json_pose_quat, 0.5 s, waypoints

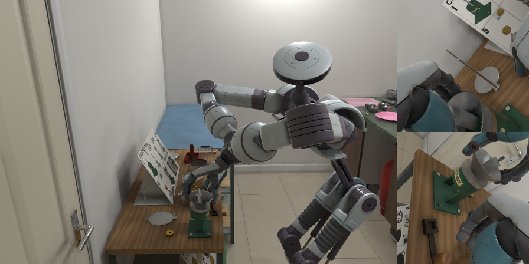R 545 -5 890, 23 -25 -94, 72 70 -1, 42, tips 21 27 153, 34 89 155, 9 89 155. L 621 165 956, 19 20 -96, -90 42 -9, 90, tips 22 -4 154, 30 -114 154, 6 -114 154. Base. Camera 791 1395 1683, -13 -93 -33, -99 15 -3
{"right": {"position": [0.545, -0.005, 0.890], "rotation": [0.157, 0.381, 0.908, -0.071], "gripper": 0.042, "thumb": [0.021, 0.027, 0.153], "index": [0.034, 0.089, 0.155], "middle": [0.009, 0.089, 0.155]}, "left": {"position": [0.621, 0.165, 0.956], "rotation": [0.137, -0.538, 0.831, 0.034], "gripper": 0.090, "thumb": [0.022, -0.004, 0.154], "index": [0.030, -0.114, 0.154], "middle": [0.006, -0.114, 0.154]}, "base": [0.000, 0.000, 0.000]}

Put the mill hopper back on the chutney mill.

{"right": {"position": [0.545, -0.005, 0.883], "rotation": [0.158, 0.380, 0.909, -0.071]}, "left": {"position": [0.627, 0.161, 0.949], "rotation": [0.135, -0.538, 0.831, 0.039], "gripper": 0.075, "thumb": [0.022, -0.018, 0.155], "index": [0.029, -0.104, 0.155], "middle": [0.006, -0.111, 0.154]}}
